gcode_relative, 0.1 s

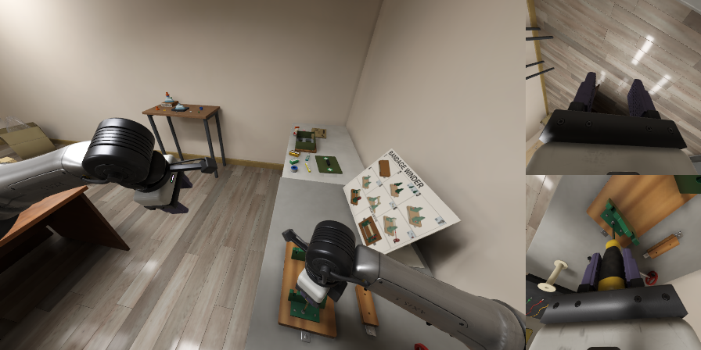R 439 17 196, 0 0 -100, 96 -28 0, 30. L 404 352 369, 39 13 -91, -78 -47 -40, 52. Base. Head 29 37. Camera 236 42 655, 70 38 -60, 48 -88 0

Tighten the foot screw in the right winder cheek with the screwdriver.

T1 G91 G1 X0.3 Y-0.4 Z0.0 A0.0 B0.0 C12.2 S0.0
